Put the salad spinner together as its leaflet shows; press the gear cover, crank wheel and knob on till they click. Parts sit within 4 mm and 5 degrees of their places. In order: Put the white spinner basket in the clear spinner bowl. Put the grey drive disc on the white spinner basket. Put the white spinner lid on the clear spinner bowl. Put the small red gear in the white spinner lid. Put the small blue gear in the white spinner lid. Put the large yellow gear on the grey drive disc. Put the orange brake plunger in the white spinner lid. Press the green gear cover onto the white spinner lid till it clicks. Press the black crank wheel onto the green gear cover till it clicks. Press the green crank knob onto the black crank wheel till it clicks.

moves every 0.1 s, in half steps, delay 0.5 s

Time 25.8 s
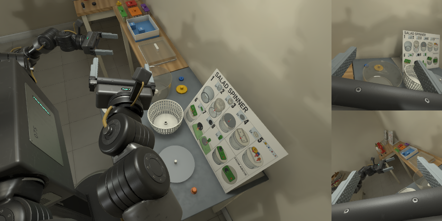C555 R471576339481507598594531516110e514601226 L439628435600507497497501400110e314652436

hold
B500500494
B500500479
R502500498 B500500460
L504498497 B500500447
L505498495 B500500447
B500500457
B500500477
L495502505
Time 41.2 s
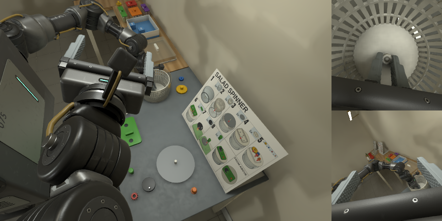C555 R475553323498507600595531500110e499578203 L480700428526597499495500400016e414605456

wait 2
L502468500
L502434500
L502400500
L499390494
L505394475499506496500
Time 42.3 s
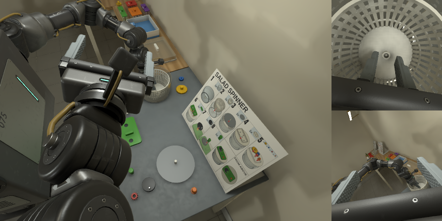C555 R475553323498507600595531500110e499578203 L480689428526597499495500400031e413599458

L534506379494532479500
L531514378492532479500
L531518378491532477500
L532522380490532478500
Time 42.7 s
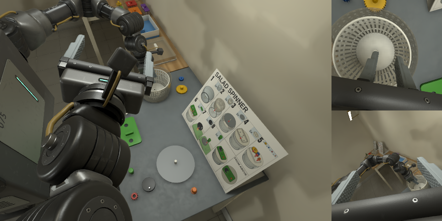C555 R475553323498507600595531500110e499578203 L482671419532595495486500401031e414592458

L530524382488532480500e532554465
L530526382488530480500e532554463
L530528380486530480500
L528530381484532481500
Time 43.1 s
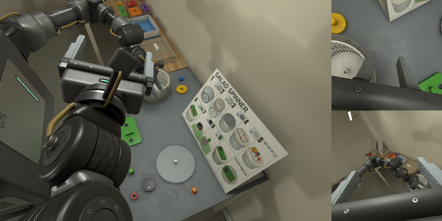C555 R475553323498507600595531500110e499578203 L489671395543589484465500406039e422597453

L528530382484532481500
L526532383484530483500
L526534383484530483500
L525536387483530485500
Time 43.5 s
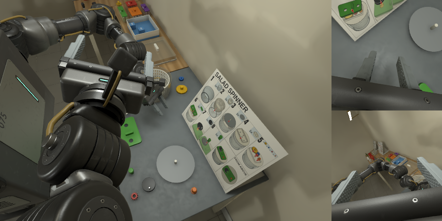C555 R475553323498507600595531500110e499578203 L495676371550581468445500416039e429607446

L521534398483528487500
L515524430488518490500
L508516460493510493500
hold
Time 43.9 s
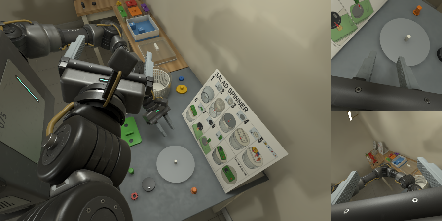C555 R475553323498507600595531500110e499577203 L500682347550570449429500430039e435620436

hold
L500500502
hold
hold
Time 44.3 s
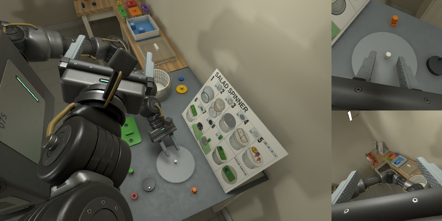C555 R476553322498507600595531500110e499577203 L505688326545560434417500444039e440630424

L508508486500500500494
L513518475500500500490
L513528473
L511534482
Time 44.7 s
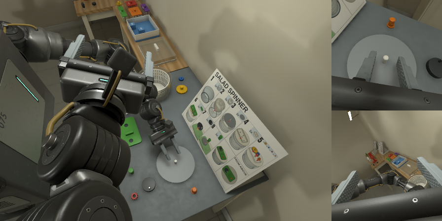C555 R475553323498507600595531500110e499578203 L505689325544559432416500445039e440631422

L505534493
L500528498
L498516502500500500500
L498508500
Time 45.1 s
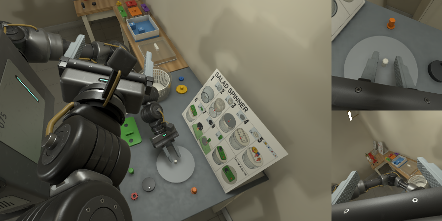C555 R475553323498507600595531500110e499578203 L507692322544559432416500445029e441632419

hold
L500500500500500500470
hold
hold
